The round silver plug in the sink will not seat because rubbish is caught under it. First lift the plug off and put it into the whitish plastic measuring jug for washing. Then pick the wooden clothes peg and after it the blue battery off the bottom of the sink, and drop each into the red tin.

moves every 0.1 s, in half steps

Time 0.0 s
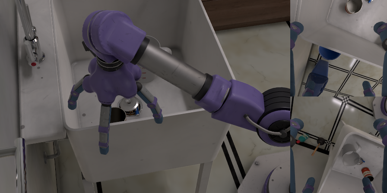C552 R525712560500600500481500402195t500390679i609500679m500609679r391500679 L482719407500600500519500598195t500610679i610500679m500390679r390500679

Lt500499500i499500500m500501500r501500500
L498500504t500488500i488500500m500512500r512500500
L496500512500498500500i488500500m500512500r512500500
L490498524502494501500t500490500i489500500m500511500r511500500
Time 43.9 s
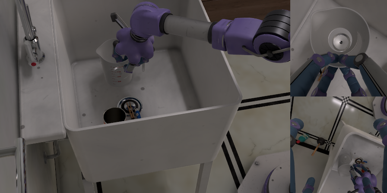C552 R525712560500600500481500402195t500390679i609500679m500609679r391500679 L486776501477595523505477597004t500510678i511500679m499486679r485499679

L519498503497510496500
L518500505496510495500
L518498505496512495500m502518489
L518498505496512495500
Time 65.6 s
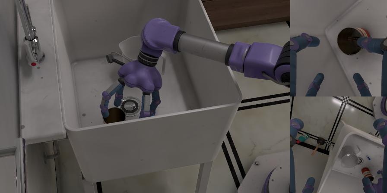C552 R525712560500600500481500402195t500390679i609500679m500609679r391500679 L487773444466584457457527586118t500569679i569500679m500432679r431500679

hold
L504492500503500499500t500488500i488500500m500512500r512500500
L513484502504500497500
L521484508510498494500t500488500i488500500m500512500r512500500
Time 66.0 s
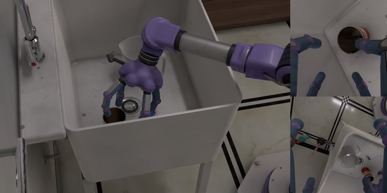C552 R525712560500600500481500402195t500390679i609500679m500609679r391500679 L488771444467585458458526587101t500560679i562500679m500439679r439500679

L528488516515496488500t500496499i494500499m500506499r506500499
L535496524522494484500t500487497i482500496m500518496r518500496
L540500532526494480500t500495499i494500499m500506499r506500499
L546512537525494477500t500489498i485500497m500514497r515500497
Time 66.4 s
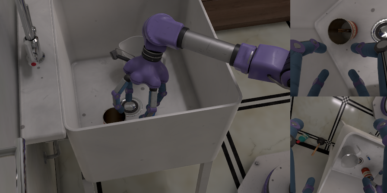C552 R525712560500600500481500402195t500390679i609500679m500609679r391500679 L495770450477593470457518589076t500549677i548500677m500453677r453500677

L550526539524494474500t500505502i507500502m500492502r492500502
L555548542523494472500m500492502r492500502
L555560542523494472500
L558568541521496472500
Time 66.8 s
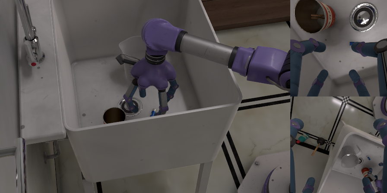C552 R525712560500600500481500402195t500390679i609500679m500609679r391500679 L507779459496599486456511589086t500553679i553500679m500447679r447500679

L554570539517498475500t500501500
L541568530512498481500
L526562520509498487500
L512548508
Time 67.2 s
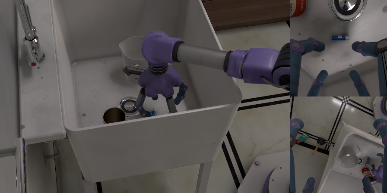C552 R525712560500600500481500402195t500390679i609500679m500609679r391500679 L516793466511599494456510589088t500554679i554500679m500446679r446500679

L504532502
L500516500502500501500
hold
hold
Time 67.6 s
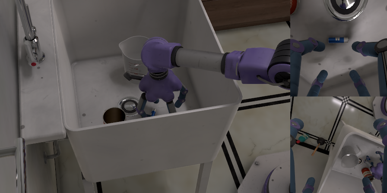C552 R525712560500600500481500402195t500390679i609500679m500609679r391500679 L517797466512599496456509589088t500554679i554500679m500446679r446500679

hold
L500506500
L500514500501498503500
L500520500
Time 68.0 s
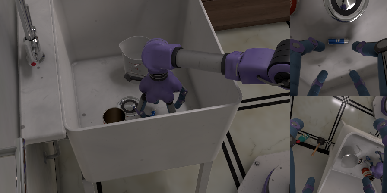C552 R525712560500600500481500402195t500390679i609500679m500609679r391500679 L517799466510599496455508589088t500554679i554500679m500446679r446500679

L503522499501496503500
L502520501503496504500
L503522499
L503520499501498503500
